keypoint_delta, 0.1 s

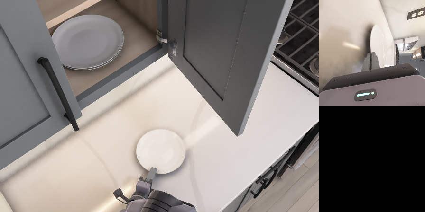R -51 1275 515, 28 44 85, 14 -90 42, 3. Camera 1296, -2 84 54, 100 2 0

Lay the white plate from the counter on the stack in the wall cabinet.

R500497499501493504499501500
